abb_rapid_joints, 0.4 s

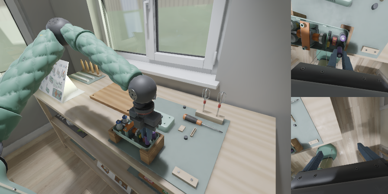R joints -3 118 22 115 -57 93 -148, 564 -478 317, 0 0 -100, 0 -100 0, 110. L joints 122 23 -107 124 113 -72 98, 528 -60 128, -1 0 -100, 10 -100 0, 16. Torso joints 452. Base. Camera 263 -335 553, 60 59 -54, 67 -74 -7
T_ROB_R: MoveAbsJ [-3.0,117.9,21.7,115.3,-57.4,92.8,-147.7], vmax, fine, tool0;
T_ROB_R: g_MoveTo 110.0;
T_ROB_L: MoveAbsJ [121.8,23.2,-106.8,124.1,113.2,-71.8,98.4], vmax, fine, tool0;
T_ROB_L: g_MoveTo 16.3;
Set_torso [451.8];
Set_base [0.0,0.0,0.0];

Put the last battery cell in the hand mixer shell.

T_ROB_L: MoveAbsJ [121.1,23.0,-107.3,124.0,112.8,-71.6,98.4], vmax, fine, tool0;
T_ROB_L: g_MoveTo 0.3;
